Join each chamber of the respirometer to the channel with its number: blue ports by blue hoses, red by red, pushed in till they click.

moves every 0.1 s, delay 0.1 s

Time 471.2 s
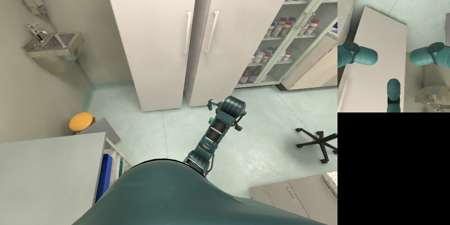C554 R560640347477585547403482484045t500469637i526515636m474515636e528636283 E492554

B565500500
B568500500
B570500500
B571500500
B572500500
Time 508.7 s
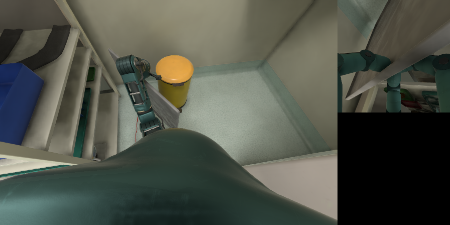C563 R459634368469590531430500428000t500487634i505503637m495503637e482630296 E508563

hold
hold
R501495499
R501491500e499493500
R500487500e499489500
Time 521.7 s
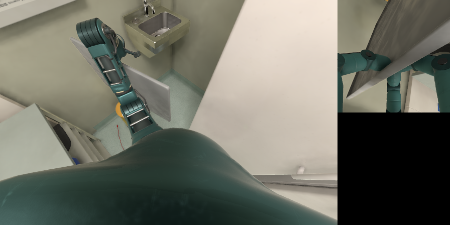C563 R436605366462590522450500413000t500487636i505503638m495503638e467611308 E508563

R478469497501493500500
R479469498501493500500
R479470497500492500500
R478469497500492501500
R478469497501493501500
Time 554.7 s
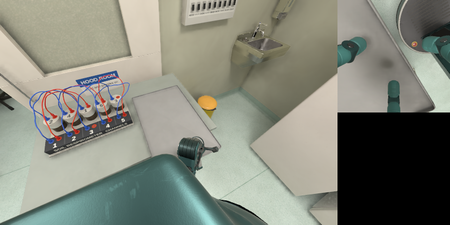C552 R531666304502600495440497420080t500452652i543525652m459524652e513651245 E566552

R513511473
R506516485
R502518494502500499500
R500517499505499499500
R497510505504499500500
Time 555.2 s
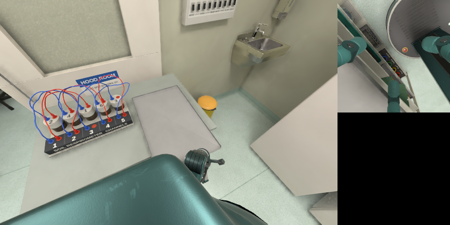C552 R536673293503600491439494421080t500452652i543525652m459524652e511651232 E566552

R495503510
R494500514501500500500
R494500516m498501501
R493500517501501500500m496502501
R492500518501501500500m495503501
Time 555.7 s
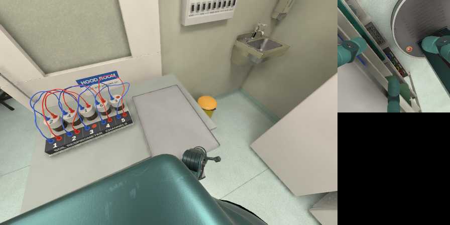C551 R533674299502600494441497420079t500452652i543525652m461523652e511651233 E566552

R492501516501501501500
R493500515m496503500
R493500515501501500500
R493500516m496502500
R493500517501501500500m496502500
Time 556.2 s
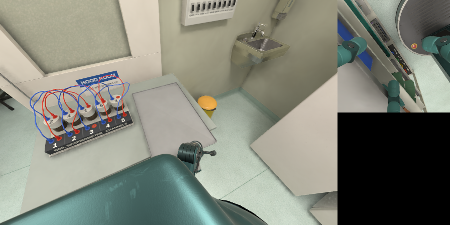C551 R529674306501600496441497420079t500453652i543525652m459524653e512651240 E566552

R492500519
R492500517t500498500m496502500
R492500516
R493500516501500500500
R492500516
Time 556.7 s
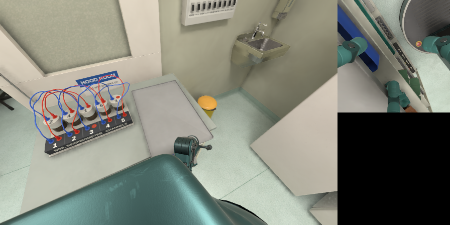C552 R526674313501600496440498420080t500453652i543525652m458524653e512651245 E566552

R492500516501500500500t500497500
R493500515m498501500
R493499515501500500500m499501500
R493499515
R493499515501500501500
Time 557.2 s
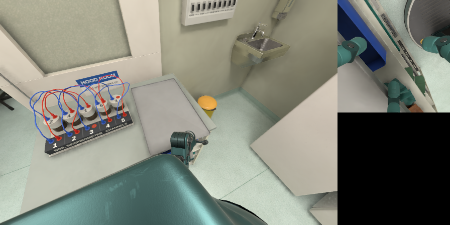C552 R522674321501600498440499420082t500452652i543525652m457525653e512650251 E566552

R493500515501500501500m500500501
R493500515m501500500
R493500515501500500500t500497501
R492500518502500501500
R491500522503500501500m495503500
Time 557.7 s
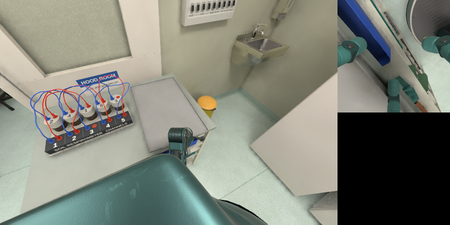C551 R520674325500600498440498420077t500452652i543525652m462522652e511649256 E566552

R490500525
R487500528t500494500m490505501
R486500528m488507501
R497503508499500500500t500492500m486508501 B500500500
Rt500491501m484509502
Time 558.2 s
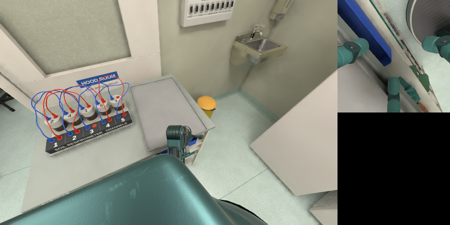C551 R519674328501600497439499421074t500454652i543525652m465520651e509649261 E566552

Rm483510501
Rm483510502
Rm482510501
R496502508m481511501
R496502507m480511501
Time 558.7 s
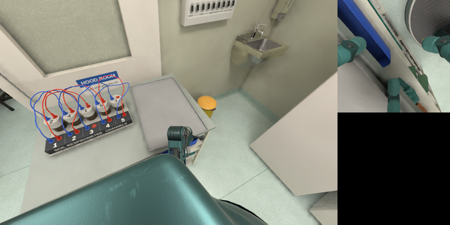C551 R520674326502600496439498421077t500452653i543525652m463521651e510649258 E566552

R498501503m479512501
R499499499m478512501
R499496499t500496500m479512500
R499493500t500503499i495497500m498501500
Rt500519497i479488495m523487495
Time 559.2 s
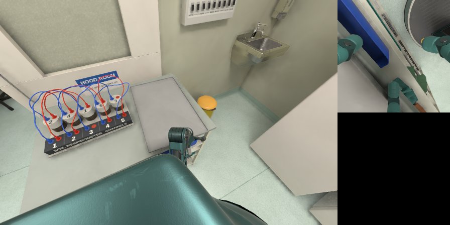C552 R521673323502600495440497420088t500446653i543525652m454527653e511649255 E566552

Rt500534491i461478484m545474482
Rt500500501i505503501m501500500
Rt500487502
Rt500481504
hold
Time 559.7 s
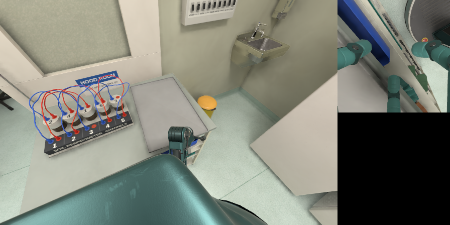C552 R521672323502600496439498421067t500455652i535520652m465520652e511649256 E566552

hold
R499500501
R498500503
R497500504500499500500
R496500505
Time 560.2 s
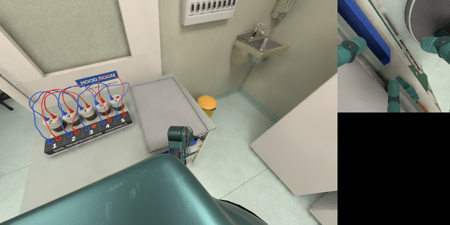C552 R521672324502600496440498420078t500452652i541524653m460523653e511649257 E566552

R496500506500499500500m498501500
R496500507
R495500509501499500500m496503500
R495500509
R495500508t500496500m497502500
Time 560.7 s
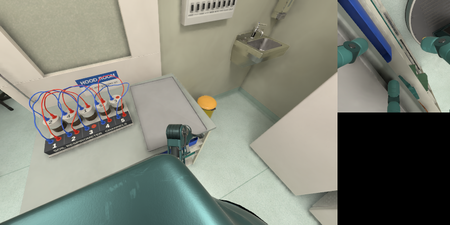C552 R519672327502600496440498420078t500454652i541524653m458524652e510648259 E566552

R495500507500498500500
R495500507
R495500508t500495501
R494500508501498500500
R494500508501497500500
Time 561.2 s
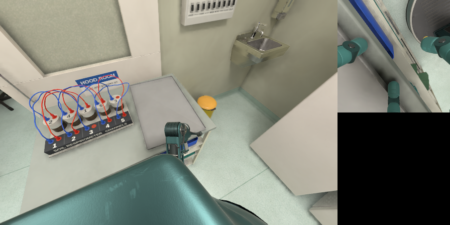C552 R517672329502600495441498420080t500453652i541524653m457525652e510648261 E566552

R495500508t500495500m501499500
hold
hold
hold
R499500502
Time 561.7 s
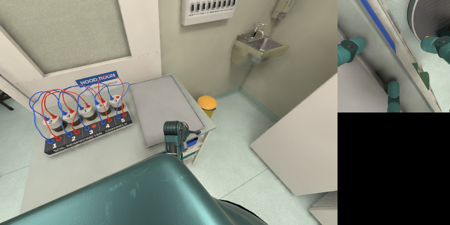C552 R516672331502600496442498419081t500450652i541524653m458524652e510648262 E566552

hold
Rm501500501
Rt500499501
hold
Rt500501500
Rt500499500i499500500m501499500
R504496496500501500500t500505499i495497496m506497496
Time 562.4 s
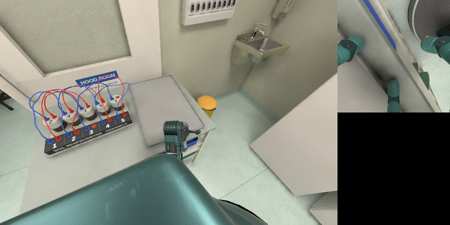C552 R516672331502600496443498418081t500449653i541524653m458524653e510648262 E566552

R509489489500504499500t500511494i490494489m510494489
R515486488502509499500t500512492i490494488m510494487
R520486491505514499500t500511489i489494488m510494488
R522487495506517499500t500512489i490494493m509495493
R523488497506518499500t500510491i491495496m509495496
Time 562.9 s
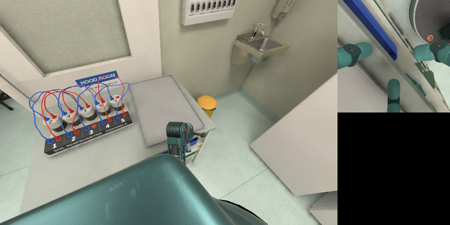C552 R523666327503600501430503428051t500464643i528516639m472516639e511648260 E566552

R523488497506518499500t500507495m508495498
R523488496506518499500t500504498i495497499m505497499
R523488496506518499500t500504500i496498500m504498500
R522488496506517498500t500504500
R523488496507517498500t500504500
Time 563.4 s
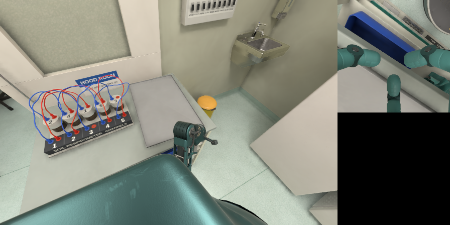C552 R536659325506599511411511456030t500474636i519511637m481511636e513648261 E566552

R523488496506518499500i499499499m501500499
R523488496506518499500t500506498i493496496m506496496
R522488497506518499500t500502500i499500500m501500500
R519490497505516499500t500503498i495497497m505497497
R515492498504512499500t500499501i503502502m497502502
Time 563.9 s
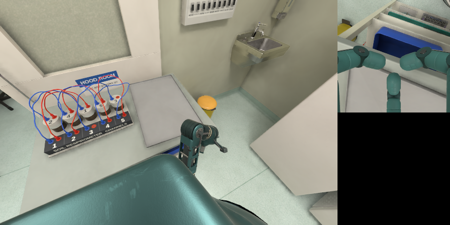C552 R547653323513597519402515486019t500480635i515508635m485509634e516647264 E566552

R509495498503507499500
R504498499m497502502
Rt500500501
hold
hold
B502500500
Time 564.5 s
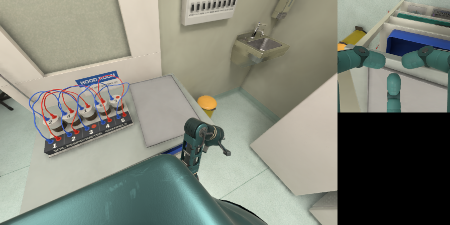C552 R552651322516596522401517499024t500480637i517510636m483510636e517646265 E566552

B507500500
B514500500
B522500499
B529500499
B535500499
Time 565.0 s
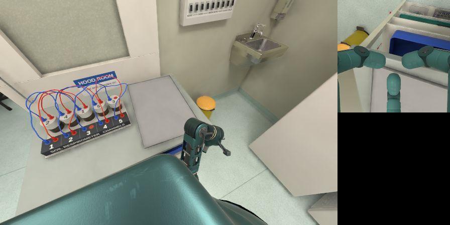C552 R552651323516596522401517499024t500480637i517510636m483510636e518647265 E566552

B541500499
B547500498
B553500498
B557500498
B561500498
